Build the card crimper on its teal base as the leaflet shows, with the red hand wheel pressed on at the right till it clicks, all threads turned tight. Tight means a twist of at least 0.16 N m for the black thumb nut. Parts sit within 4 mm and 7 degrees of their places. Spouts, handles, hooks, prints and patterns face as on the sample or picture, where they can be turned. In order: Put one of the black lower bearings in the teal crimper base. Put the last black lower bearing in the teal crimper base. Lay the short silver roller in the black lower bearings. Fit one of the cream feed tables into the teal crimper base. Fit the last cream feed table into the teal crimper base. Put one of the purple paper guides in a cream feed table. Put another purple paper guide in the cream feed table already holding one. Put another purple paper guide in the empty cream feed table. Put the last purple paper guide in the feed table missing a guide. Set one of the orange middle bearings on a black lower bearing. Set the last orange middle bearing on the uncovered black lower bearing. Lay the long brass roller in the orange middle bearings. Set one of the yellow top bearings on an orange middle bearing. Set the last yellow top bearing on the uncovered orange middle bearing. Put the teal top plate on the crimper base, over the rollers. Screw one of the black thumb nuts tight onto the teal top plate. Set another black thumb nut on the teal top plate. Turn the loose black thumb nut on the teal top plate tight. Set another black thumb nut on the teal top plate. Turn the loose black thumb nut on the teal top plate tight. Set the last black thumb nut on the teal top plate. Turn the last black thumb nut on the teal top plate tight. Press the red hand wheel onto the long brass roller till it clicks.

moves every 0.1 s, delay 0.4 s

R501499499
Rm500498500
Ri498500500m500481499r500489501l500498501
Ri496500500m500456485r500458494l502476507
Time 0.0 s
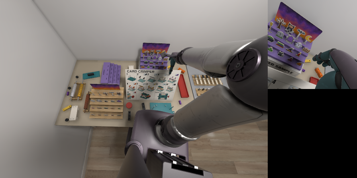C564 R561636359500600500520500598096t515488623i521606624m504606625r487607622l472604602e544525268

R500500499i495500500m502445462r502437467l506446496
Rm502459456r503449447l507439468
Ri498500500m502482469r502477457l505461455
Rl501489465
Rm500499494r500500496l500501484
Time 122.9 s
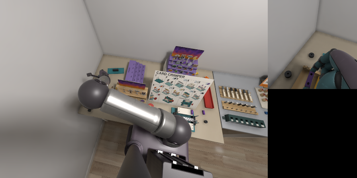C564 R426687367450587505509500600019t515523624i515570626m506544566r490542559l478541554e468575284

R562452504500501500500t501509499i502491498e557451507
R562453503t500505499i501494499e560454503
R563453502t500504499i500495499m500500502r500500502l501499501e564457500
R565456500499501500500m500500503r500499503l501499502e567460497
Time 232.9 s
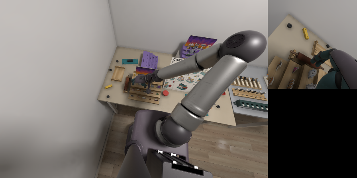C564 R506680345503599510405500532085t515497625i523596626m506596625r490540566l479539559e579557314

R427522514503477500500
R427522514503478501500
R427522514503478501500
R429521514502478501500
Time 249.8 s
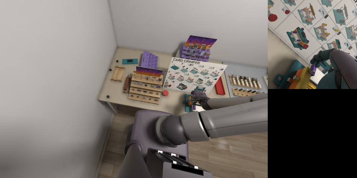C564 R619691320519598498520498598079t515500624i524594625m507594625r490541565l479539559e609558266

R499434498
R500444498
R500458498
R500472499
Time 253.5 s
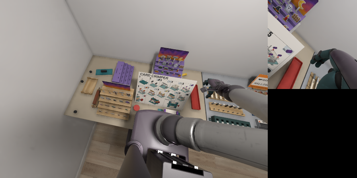C564 R619651320519598498519499598079t515500624i524594625m507594625r490540566l479539559e582536238

hold
R499494500
R500487500
R500478503
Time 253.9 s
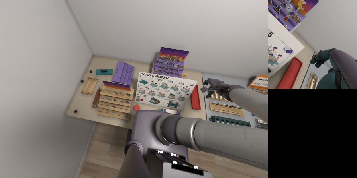C564 R620651320519598498519499598079t515500624i524594625m507594625r490540566l479539559e582536238

R500472505500499500500
R501469508500498501500t500502500i500496500m500497500e485495492
R503472521500496502500t500511500i500487500m500488500e495496506
R506479539500493503500t500511500i500487500m500488500
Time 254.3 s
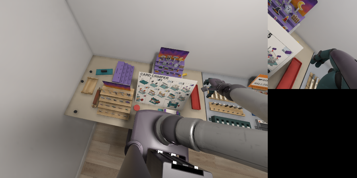C564 R620649320519598498520499598079t515500624i524594625m507594625r490540566l479539559e581536237

R508492556501490504500t500511500i500487500m500488500
R510508564501489505500t500510500i500488500m500488500
R511521566500489505500t500510500i500488500m500488500
R510531565500489505500t500509500i500495500m500493500
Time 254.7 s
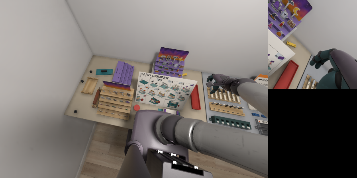C564 R621640324518598498517499598066t515506625i524585625m507587625r490540566l479539559e578535235

R509536564499489504500t500509500i500496500m500495500
R508541561500489504500t500502500m500498500
R508544558500490504500i500499500m500499500
R508547555500490504500t500503499i500499500m500499500
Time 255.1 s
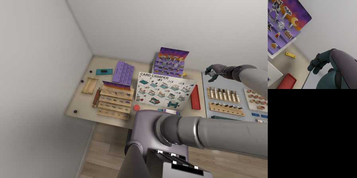C564 R624642343513599500506499600038t515518625i524570625m507572625r490540566l479539559e590540245

R508550553500491503500t500502500
R507552551500491503500t500504499i500499500m500499500
R506554550500491503500t500501500
R507554549500491503500
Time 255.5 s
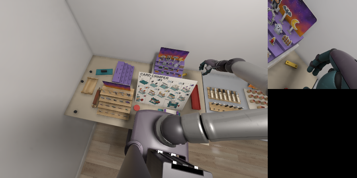C564 R626655362508600501495500600032t515522625i524569625m506569625r490540566l479539559e607554260

R506556547499492503500i500501500
R506557545499492503500
R504558537499494502500
R503557527500495501500
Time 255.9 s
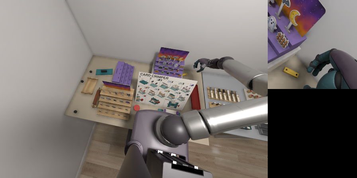C564 R629671378504600501485500599027t515526624i524568625m506568625r490540566l479539559e617572274

R501549516
R500537508
R500523503
hold
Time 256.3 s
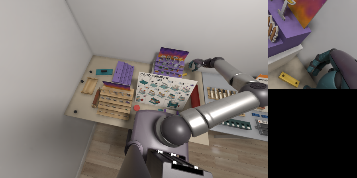C564 R631688391501600500477501597028t515525624i524569625m506568625r490540566l479539559e621594288

R499504500500500500500
hold
R499500499
hold
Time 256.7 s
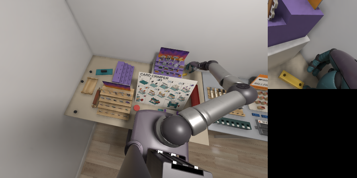C564 R631700394500600500475500597028t515525624i524569625m506568625r490540566l479539559e621606293

hold
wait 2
R499498498
hold
hold
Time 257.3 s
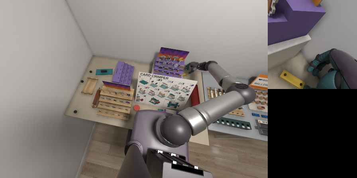C564 R632701394500600500475500597028t515525624i524569625m506568625r490540566l479539559e620607294

R499498499
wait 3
R499503499t500498500i500502500m500502500
R499509500
R499520500
R498529500
R498533500e498531504
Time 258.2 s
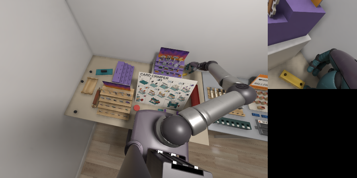C564 R632700394500600500475500597028t515525624i524569625m506568625r490540566l479539559e621607293

R499531500e497529504
R499525500
R499518499
R499511499
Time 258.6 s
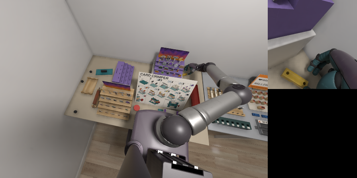C564 R631707394500600500475500597032t515524624i524571625m506570625r490540566l479539559e620610294

hold
hold
hold
hold
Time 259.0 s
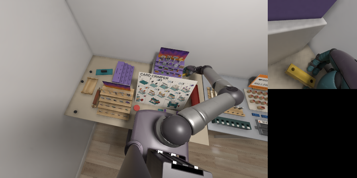C564 R631715395500600500475500597032t515524624i524571625m506570625r490540566l479539559e619618295

Rt500505500i500495500m500495500
hold
Rm500495500
Rt500504500i500495500m500495500
Rt500504500m500495500
Ri500495500m500495500
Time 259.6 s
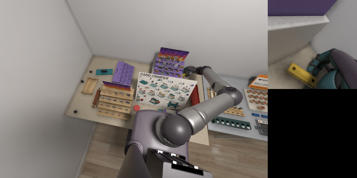C564 R631716395500600500475500597030t515524624i524570625m506569625r490540566l479539559e619620296

Rt500499500i500495500m499500500
Rt500503499i499499499m500499499
Rt501509498i499498499m500497499r500501498l500500499
Rt502515496i499497498m500494497r500500497l501500497
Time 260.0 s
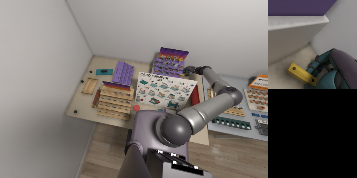C564 R631716395500600500475500597019t515530624i524563625m506563625r490540566l479539559e619620296

Ri499495498r500500497
Ri499494498m499493497r500500497
Rt501512497r500500497l500500497
Rr500500497
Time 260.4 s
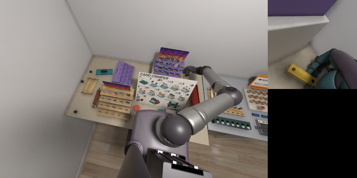C564 R631716395500600500475500597017t515530624i524562625m506562625r490540566l479539559e619620296

Rm500494498r500500497
Rr500500497l500501498
hold
R499496499
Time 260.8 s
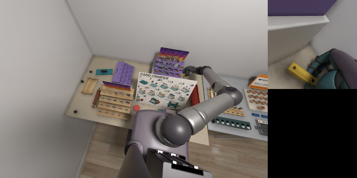C564 R631716395500600500475500597016t515531624i523562625m506561625r490540562l479539556e619620296

R499489499r499501498l500501498
R499476499
R499460499
R499445499t500512497r500502499l500501499
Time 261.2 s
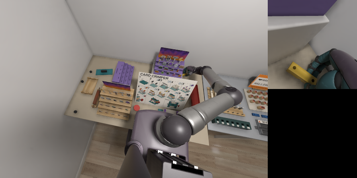C564 R631716395500600500475500597016t515531624i523562625m506562625r491540558l479540553e619619296

R499433499
R499427499
R499423499
R497422497
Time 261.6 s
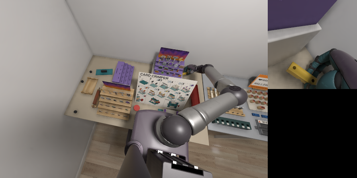C564 R631708395500600500475500597016t515531624i523562625m506562625r490541556l478541551e620615295

R496422495e495452484
R493422490
R491424485
R487425480
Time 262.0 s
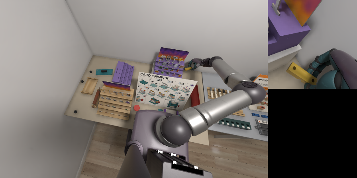C564 R632687395501600500475500597016t515531624i523562625m506562625r490542556l478542551e620599292

R483428474
R480433469
R479440466
R480451468
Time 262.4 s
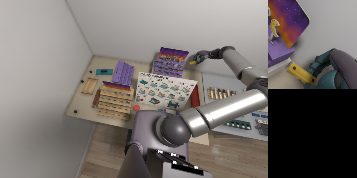C564 R630663392500600500475500597016t515531624i523562625m506562625r490542556l478542551e619584286

R484464474
R488477482
hold
hold
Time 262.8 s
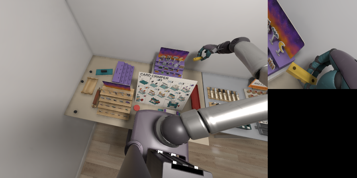C564 R624643383501600500475500597016t515531624i523562625m506562625r490542556l478542551e614568276

hold
hold
B499501500
B496506500
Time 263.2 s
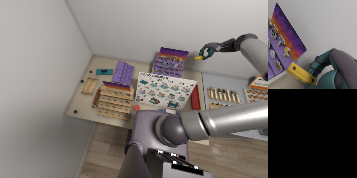C564 R621635378500600500475500597016t515531624i523562625m506562625r490542556l478542551e611560270

B490517500
B482529500
B476540500
B471548500
B468554499
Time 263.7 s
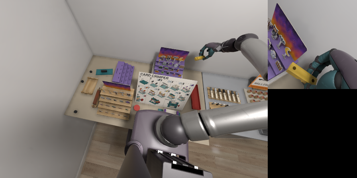C564 R621635378500600500475500597016t515531624i523562625m506562625r490542556l478542551e610560269

B466555499
B468553500
B471548500
B475542500
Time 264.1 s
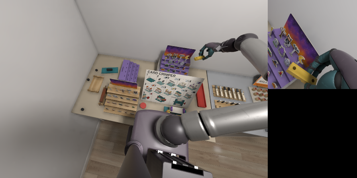C564 R620635377500600500475500597016t515531624i523562625m506562625r490542556l478542551e610559269

B480532500
B487521500
hold
hold
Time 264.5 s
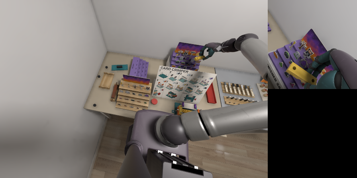C564 R621635378500600500475500597016t515531624i523562625m506562625r490542556l478542551e611560270

hold
hold
Rt500512496i500495499r500501500
hold
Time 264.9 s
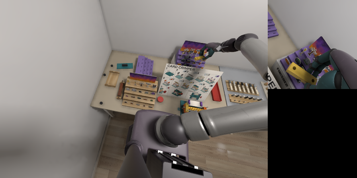C564 R622635378501600500475500597016t515531624i523562625m506562625r490542556l478542551e612560270

hold
hold
hold
R500501493500504500500
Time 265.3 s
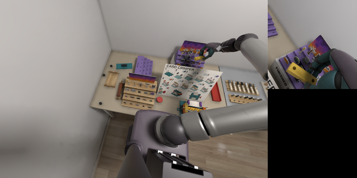C564 R621635378500600500475500597016t515531624i524562625m506562625r490543556l478542551e610560269

R502503485500509500500
R504505474500516500500
R507507466500521500500
R508508461500525500500
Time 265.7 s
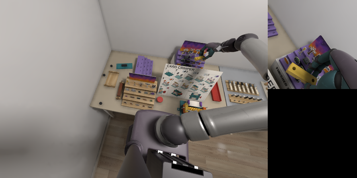C564 R621635378500600500475500597016t514531624i524562625m506562625r490543556l478542551e611560269

R509510458500526500500
R508511457500527500500
R508511457500527500500
R508512457500527500500
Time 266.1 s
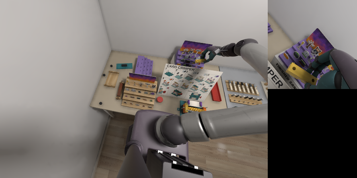C564 R623637371500600500491500600016t514531624i524562625m506562625r490543556l478542551e607555265

R509512457500527500500
R509514457500527500500
R509515457500528500500
R508517458500528500500
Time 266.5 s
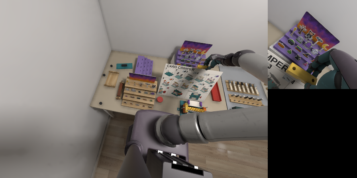C564 R625641358500600500520500598016t514531624i524562625m506562625r490543556l478542551e598545260

R509518458500527499500
R509519458500527499500
R509520457500527500500
R509521457500527500500
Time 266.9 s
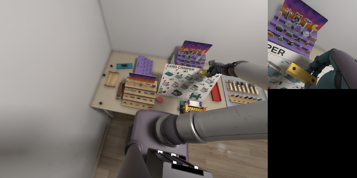C564 R628645345499600500547500588016t514531624i524562625m506562625r490543556l478542551e587537261

R510523457500527500500
R510525457499527499500
R510527457499528499500
R510529457499528499500
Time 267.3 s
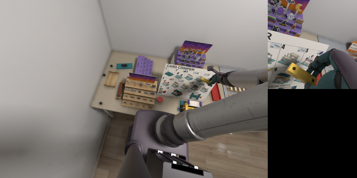C564 R631652332499600500570500571016t514531624i524562625m506562625r490543556l478542551e577532268

R510530457499528499500
R510532456499527499500
R510533456499527499500t502512496m500493497
R510534456500527500500
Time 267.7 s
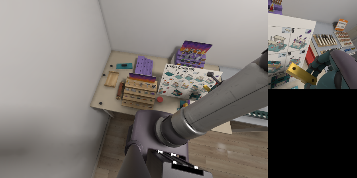C564 R634660320499600500588501548016t514531624i524562625m506562625r490543556l478542551e571533280

R510534456500527500500
R509534457500527500500
R509534459499526500500
R506530469499520500500
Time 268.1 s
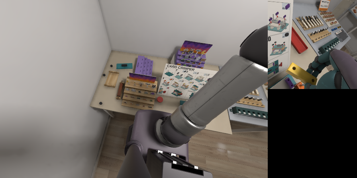C564 R637670307499600500598501521016t515531624i524562625m506562625r490543556l478542551e572538293

R504525479500513499500
R502516489500507499500
hold
hold
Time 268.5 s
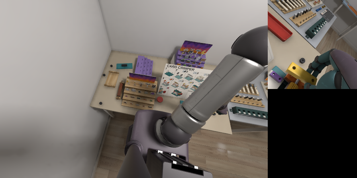C564 R640681294499600500600501493016t515531624i524562625m507562625r490543556l478542551e579547302

hold
R499500499
hold
hold
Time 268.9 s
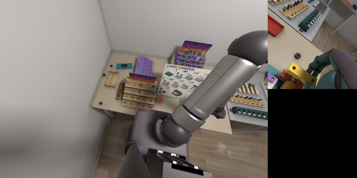C564 R641686291500600500599500484016t515531624i524562625m507562625r490543556l478542551e583553307

hold
R499500499
R499502499501501500500
R500504499
R500506499501502500500
R500506499
R500506499
R500506499
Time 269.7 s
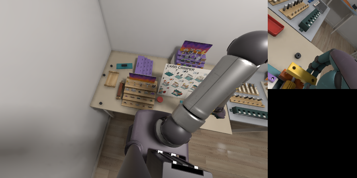C564 R641686291500600500599500484016t515531624i524562625m507562625r490543556l478542551e583553307

R500506499
R500506499
R499506499
R499506499
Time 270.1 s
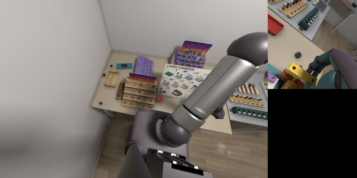C564 R641688291500600501598500482016t515531624i524562625m507562625r490543556l478542551e585555308

R499507499
R499507499
R499507499
R499505499
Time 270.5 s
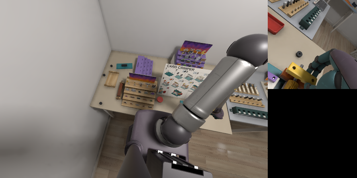C564 R641690291500600501598500482016t515531624i524562625m507562625r490543556l478542551e586557308

R499499499
hold
hold
hold
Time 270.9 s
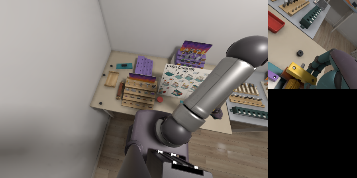C564 R641692291500600501598500482016t515531624i524562625m507561625r490543556l478542551e588558309

hold
hold
hold
R500500498
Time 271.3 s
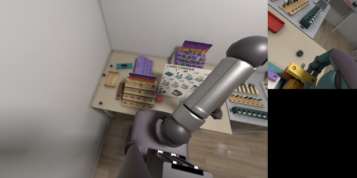C564 R641692291500600501598500482016t515531624i524562625m507561625r490543556l478542551e587558309

R501500498t500512497
R501501498
R501501500
hold
R499500501
R498500501
R497501500
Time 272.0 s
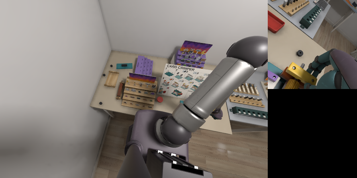C564 R641692290500600501598500482016t515531624i524562625m507561625r490543556l478542551e588558309

R497501499
R497502498
R498502497
R499502496
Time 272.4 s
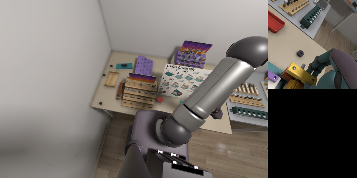C564 R641693291500600501598500482016t515531624i524562625m507561625r490543556l478542551e588559309

R500501498
hold
R500500500
hold
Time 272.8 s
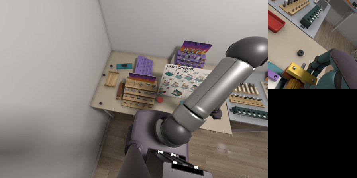C564 R641693291500600501598500482016t515532624i524562625m507562625r490543556l478542551e588559309

hold
hold
R501499499
R501500499
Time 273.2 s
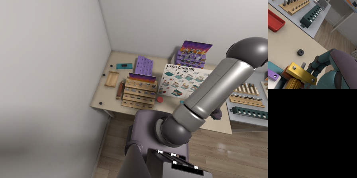C564 R641694290500600501598500482016t515531624i524562625m507562625r490543556l478542551e589560309

R501502499
R500505499
R500506499
R500507499
R500507499
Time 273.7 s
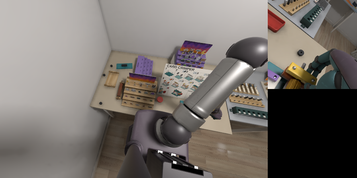C564 R641694290500600501598500482016t515531624i524562625m507562625r490543556l478542551e589560309

R500506499
hold
hold
hold
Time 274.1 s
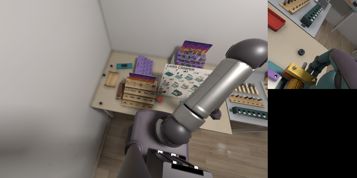C564 R641696290500600501598500482016t515531624i524562625m507561625r490543556l478542551e590561310

R500500499t501510497m499494498
Rt500504499i500498499m500498499
Rt500499500i500501500m500501500
Rt500498500i500503500m500503500
